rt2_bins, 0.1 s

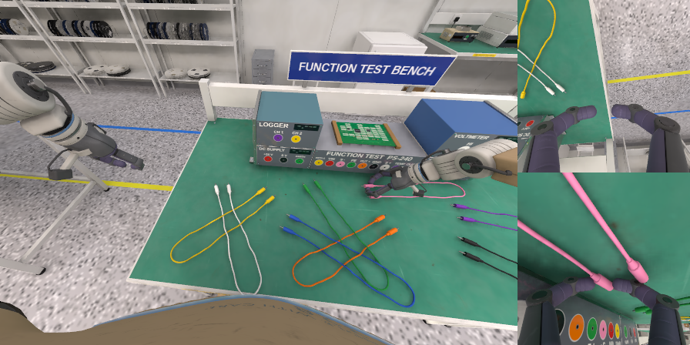R 515 -357 851, 27 46 -85, -87 50 0, 22, tips 0 -19 129, 0 19 130. L 366 372 1044, 29 -3 -96, 10 99 0, 19, tips 0 18 130, 0 -17 130. Base. Camera 96 8 1384, 64 6 -77, 10 -99 0

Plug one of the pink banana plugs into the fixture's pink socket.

0 128 128 128 128 128 128 209 128 128 128 128 128 128 128 128 128 128 128 128 217 128 128 128 128 128 128 128 128 128
